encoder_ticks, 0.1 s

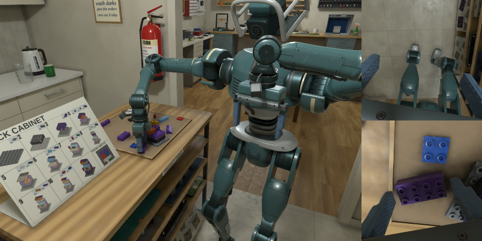R joints 91 81 -110 114 -98 73 89, 365 -388 37, 0 0 -100, -81 -58 0, 76. L joints 118 40 -93 108 -65 98 -110, 393 140 302, 0 0 -100, 0 -100 0, 110. Torso joints 429. Base. Camera 989 372 613, -69 -58 -43, -64 77 -1
3082,2967,797,3345,933,2875,3061,76,3393,2498,992,3277,1313,3158,792,110,429,0,0,2048

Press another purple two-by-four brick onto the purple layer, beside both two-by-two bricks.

3071,2961,791,3338,925,2859,3063,76,3393,2498,992,3277,1313,3158,792,110,429,0,0,2048
